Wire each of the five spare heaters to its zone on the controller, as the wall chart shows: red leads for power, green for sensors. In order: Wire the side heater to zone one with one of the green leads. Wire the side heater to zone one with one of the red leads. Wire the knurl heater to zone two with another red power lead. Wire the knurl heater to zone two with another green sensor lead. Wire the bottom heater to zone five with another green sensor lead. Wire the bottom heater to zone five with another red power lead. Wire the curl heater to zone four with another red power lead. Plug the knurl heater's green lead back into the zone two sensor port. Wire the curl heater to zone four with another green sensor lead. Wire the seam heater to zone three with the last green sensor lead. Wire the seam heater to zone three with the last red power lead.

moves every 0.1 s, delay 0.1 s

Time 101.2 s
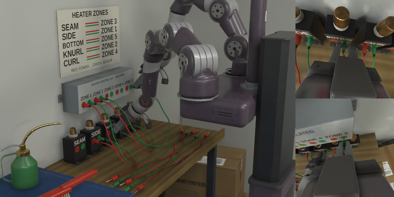C514 R482606721439571536551500586010e540502683 L460648687440571537552500585028e507544638

R492497503501500501500
R493498502 L500499499
hold
R496497501
hold
hold
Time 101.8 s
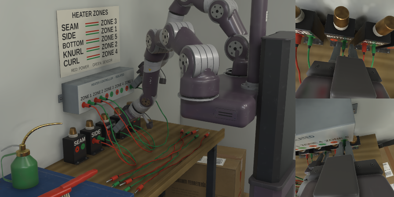C514 R480606722440571536551500586010e539503683 L461647687440571537552500585028e507544638

hold
R499498499
R501499498500500500500
R502499497
hold
hold
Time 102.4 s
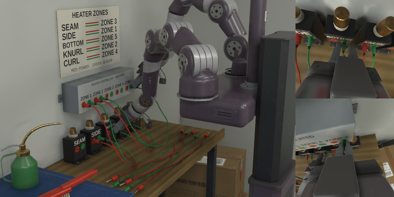C514 R480606722439571536551500586010e540502683 L461648687440571537552500585028e507544638

R501499498500500500519 L507494495
L513489491
R502498497 L519486486501497500500
R504497496 L525485481500494500500
R509493494 L534483476500490501500
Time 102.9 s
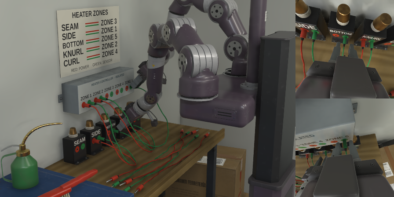C514 R481605721439571536551500586029e540502682 L469642682439571535549499587028e513536638

R514489493 L540482472500487501500
R522487491500503500500 L543482469500486500500
R529487490500507500500 L543482467499485500500
R536490491500511500500 L536483465499483500500
R541496492500515500500 L525486461500482500500
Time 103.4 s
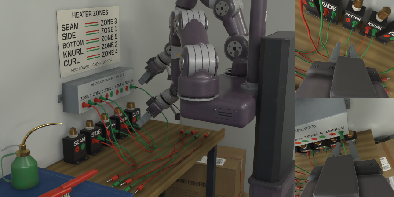C514 R495600717443571541559501581029e547495678 L491633665432571518525499597028e532525638

R538505494501517500500 L509490459500481500500
R533514496501517499500 L493493458499480500500
R528520498500517499500 L481496457499480500500
R525524499500518499500 L475497456500480500500
R524526499501518500500 L474498455500481501500
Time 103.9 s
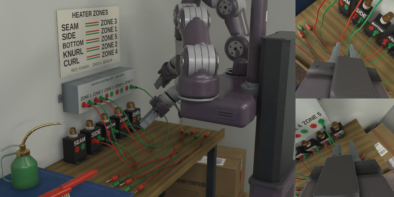C514 R513609716461571559583501555029e544499676 L485629641430571491486499599028e529521635

R523527498501517500500 L474498456499481501500
R523528498501517500500 L475498457499480500500
R523528498500517499500 L476500457500480500500
R522528499500517499500e477529502 L477502458500481500500e482502494
R522528499500518500500e486517502 L479505459500481501500e467506493
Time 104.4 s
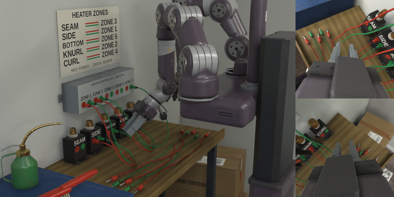C514 R525625716482571568597500526029e532514678 L472630618438571467453500588028e513520631

R521530499500517500500e483533500 L482512462500480500500
R520532500501517500500e479536503 L488519465500481500500
R517533501501516500500 L492525470500481501500
R515533502500514500500 L495531474500481501500
R511533503500513500500 L497533478500483500500
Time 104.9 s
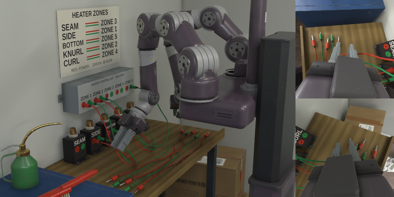C514 R534641716501571571600500498029e524533679 L466642603452571448427499568028e498532629

R508532504500512500500 L498533482500485500500
R505525503500508500500 L498526488500488500500
R504516501500505500500 L499517492500493500500
R502507500 L500508496501497500500
hold
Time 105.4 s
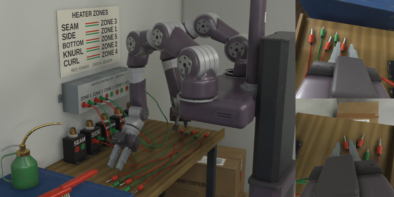C514 R536654718511570570599500484029e522545681 L465654597462571440415500553028e491544628

R501499499
hold
hold
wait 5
R500499500
hold
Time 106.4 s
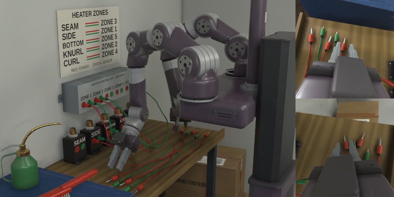C514 R536654718511571570599500485029e522545681 L465654597462571440415500553028e491544628

hold
hold
R501503501500500500492 L501502499500502500495
R501508502499499500500 L501505498500505500500
R501509501 L501508497500507500500
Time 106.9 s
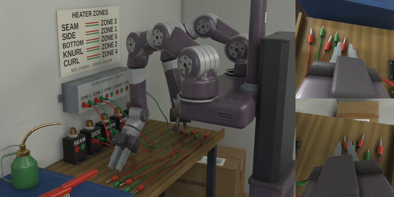C514 R536655719511571570599500485021e522547682 L465655597460571442417500556023e491545628

R501509500 L501509497500507500500
R500508500 L501510498500504500500
R501508500 L501510499500502500500
R501507499 L501509499
R501506499 L501508499
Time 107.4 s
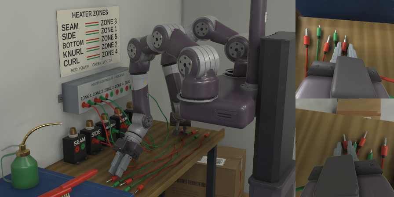C514 R536660719510571570599500485021e522551682 L465661596456571444421500562023e492551628

hold
L501501499
R500499499
R500499499500500500480 L500500499500500500477
hold
hold
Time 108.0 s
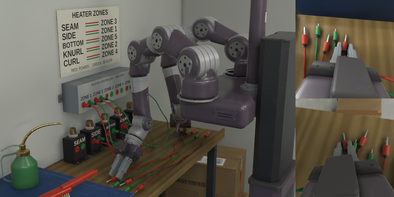C514 R536661719510571569599500485014e522552682 L465662596456571444421500562014e492552628

hold
hold
hold
L502494499
L504488497
L508482495500502500500
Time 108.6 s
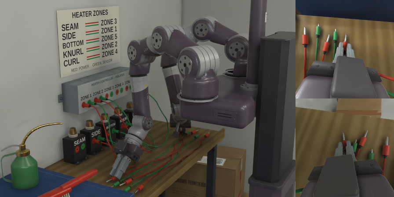C514 R536661719510571569599500485014e522552682 L466660596456571445421500562013e492550628

L512478494500504500500
L515481492500509500500
L517486491500513500500
L518490492500514500500
L517491494500515500500
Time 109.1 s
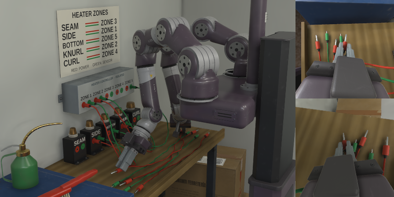C514 R536661719510571569599500485014e522552682 L473652593448571453432500574013e500542629

L513485498500516501500
L509478503500515500500
L504470509499515500500
L500463515499515500500
L497460520500515500500
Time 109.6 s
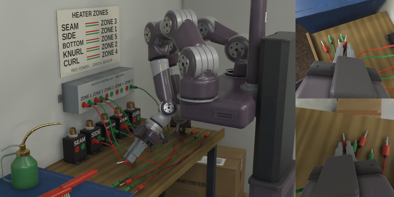C514 R536661719510571569599500485014e522552682 L478640595436571470457500590013e509530628

L496460523500514501500
L499465528500515501500
R501498499 L502470535500515500500
R503492498 L505477540500515500500
R505485497500499500500 L508483544500515500500
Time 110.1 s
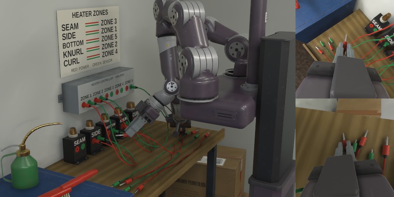C514 R536661719510571569599500485014e522551682 L478621611431571489484500599013e518510624

R510479494500496500500 L510488546500515500500
R514477490501492500500 L512491546500514500500
R517481487501487500500 L513494546501514500500
R516486486500483500500 L513496545501514500500
R511485485500481500500 L513497546500513500500
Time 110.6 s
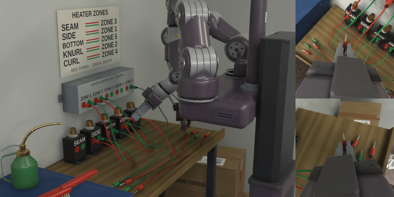C514 R543651715499571570600500501014e526544683 L484616636430571508511500599013e527506626

R505478486500481500500 L514497546500513499500
R495465488500483500500 L513498546501514499500
R484454489500485501500 L509500546501514499500
R477450490500487501500 L501505544500513499500
R472451492501487500500 L491511540501511500500
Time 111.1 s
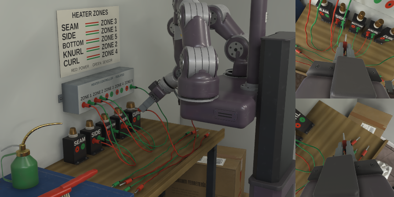C514 R540633708477571566595501532014e532525681 L490616662434571524535500594013e530509630

R467454493501486500500 L480518531501508500500
R462458494501486500500 L471523523501506499500
R457462494501485500500 L468525518501505499500
R453466494501483501500 L468526516501504500500
R451471496500483501500 L472525511501504500500
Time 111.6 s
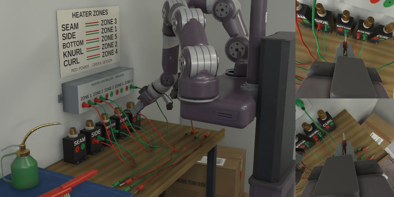C514 R521611705461570559583500556014e540500671 L477627677438572532547500589013e518523636

R450477498500483501500 L477525504
R453485500500483501500 L483526496500501500500
R457494503500484501500 L488526490
R460503507500485500500 L491526487
R463508509500486500500 L492525486
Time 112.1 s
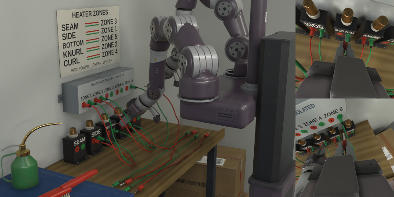C514 R494604707443570543561500580014e541497673 L467643677439571535549500587013e510536637

R471508507500489501500 L494519489
R481506504500492501500 L497512492
R491503501 L500506495
hold
hold
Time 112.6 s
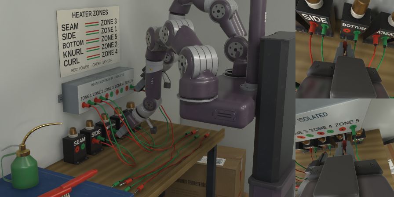C514 R484607709438570536551500586014e538501677 L465649674439571535549500587013e508541637

hold
hold
hold
hold
hold
L497498500500501500500
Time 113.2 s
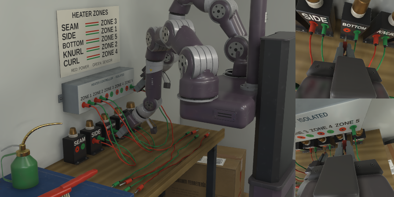C514 R484607709438570536551500586014e538501677 L465649674439571535549500587013e508541637

L493497502501502501500
L491498504
L491499504
L490499505
L489498505
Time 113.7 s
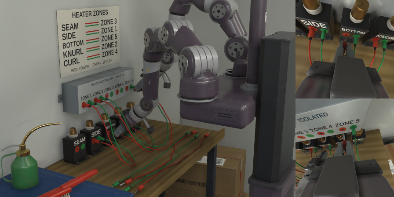C514 R484607709438570536551500586014e538501677 L461649676439571536551500586013e505542636

L489498506
L489498506501500501500
L490498505
L489498506
L491498505
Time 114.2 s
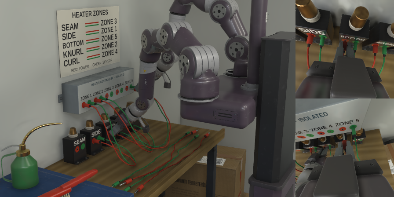C514 R485607709438569536551500586014e538501677 L456649679440571536551500586013e503544636

hold
hold
hold
L498498500
L501499499500500500500
hold
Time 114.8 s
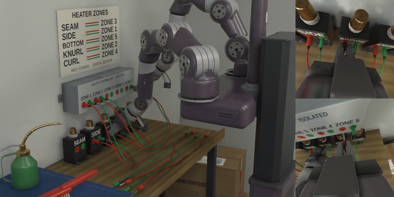C514 R484607709438570536551500586014e538501677 L456649679439571536551500586013e503543636

L501499498
hold
hold
hold
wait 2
L502499498
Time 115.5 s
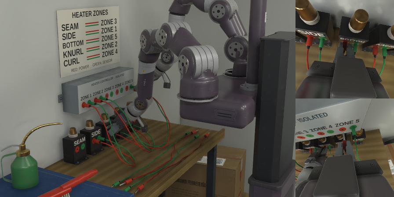C514 R484607710438570536551500586014e538501677 L456649679439571536551500586013e503543636

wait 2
R498498500500499500500 L501499498500500500515
R496497502501498500500
R494497503
R492498503 L501498499
R489499505500500501500 L502498498
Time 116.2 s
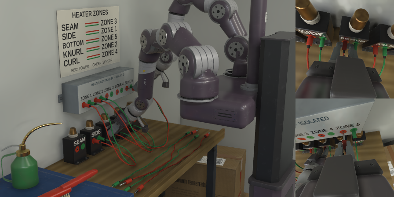C514 R481606711437569536549500587014e538502678 L456649679439571536551500586028e503543636

R489499506 L502498498
R489498505 L502498499
R490498505501501501500 L501498499
R490498505 L501498498
R490498505 L501498498
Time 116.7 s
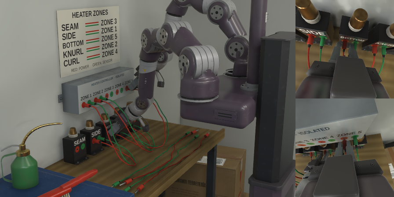C514 R477606714437569536550500587014e536503678 L457648678439571536551500586028e503542636

R492498504
hold
hold
hold
hold
hold
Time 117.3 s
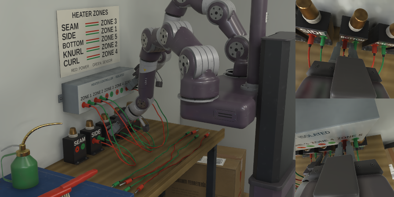C514 R475606714437569536550500587014e536504679 L457648678439571536551500586028e503542636

L500499500
L499499501
hold
L500500499
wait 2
R499498500
R501499499500500500500
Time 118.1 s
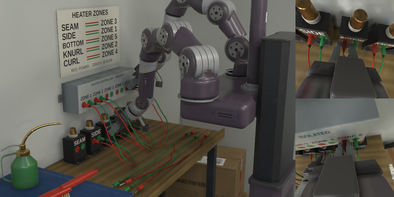C514 R475606714437569536550500587014e536504679 L457648679439571536551500586028e503542636

R502499498
hold
hold
hold
R501499499500500499515 L504496497
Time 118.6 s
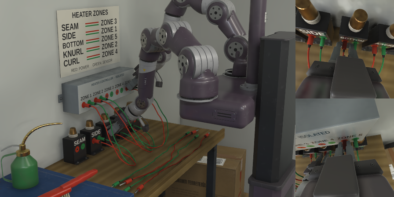C514 R475606714437569536550500587014e536504679 L457648679439571536551500586028e503542636

L508493495
R503498498 L513489492500499500500
R505497496 L517488487500498500500
R510492494 L523487483500495500500
R516488491500501500500 L527486481500493500500
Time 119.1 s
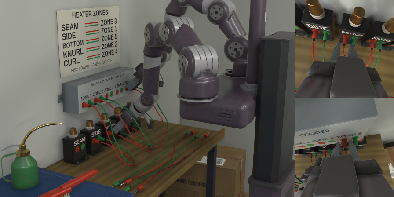C514 R478605713438570536550500587029e537502678 L464643674438571534548500588028e509535636

R527486490500505500500 L531485478500491500500
R536486490500510499500 L533485476500489501500
R542489492499515499500 L534486476500489501500
R543493495499517499500 L533486475499489500500
R538499499500518499500 L531486473499487500500
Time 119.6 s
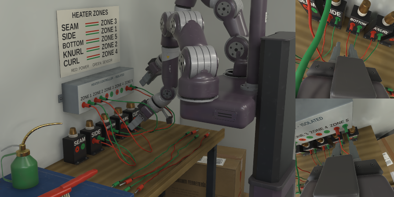C514 R497599709447571547566500575029e546493671 L482635662433571522531500595028e524526637

R533503503500519499500 L526487470500486501500
R529506506500519499500 L518489465500485502500
R528508507500519500500 L507489466501485502500
R525512507501520500500 L493494467500485501500
R523515508501519499500 L484497468500485500500
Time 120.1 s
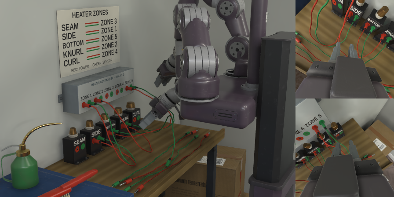C514 R514604713468571563589500545029e543495670 L487630643429571502502499600028e530521635

R523517507500519499500 L480499468500485500500
R524518505500519500500 L479498468499485500500
R524519504501519500500 L480497467500485500500
R525519503501519500500 L481498466500485501500
R525520502500519500500 L482500466500485501500
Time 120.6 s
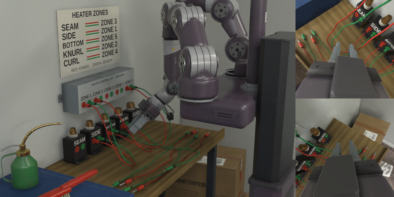C514 R525614716490571570599500514029e535504673 L477629628431571484477499597028e519520632

R524521502500518500500 L484501467500485500500
R524521503500518500500 L488503467500486500500
R525521502500518499500 L492506467499486500500
R525522501500519499500 L500511466499485501500
R524522501500518500500 L507515466500486501500
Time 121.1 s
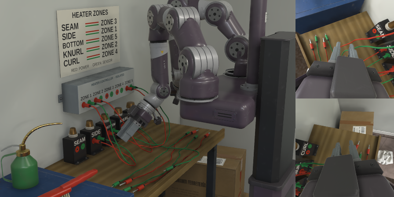C514 R538626718515571569598500479029e529516677 L471633610438571465451500587028e508523629

R524522502500518500500 L513520467500486500500
R523524502500518500500 L516523468500486500500
R521527502501518500500 L515525472500488500500
R518530503501518500500 L511525476500489500500
R514533504500517500500 L506525481500489500500
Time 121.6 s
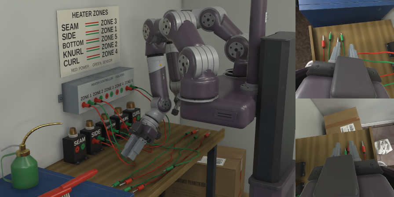C514 R551643720539571559583500444029e526532685 L478647593449570450430500571028e504537631

R510534504500514500500 L502524486500490500500
R506527503500510501500 L500519492500493500500
R504518501500507501500 L500512495500495500500
R502508500 L500505497
hold
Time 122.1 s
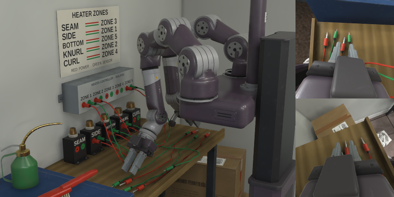C514 R553654721547571552574500433029e525545690 L478655590455570445423500564028e500546630

hold
hold
R500499499
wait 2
R504501503500500500482
R507503506
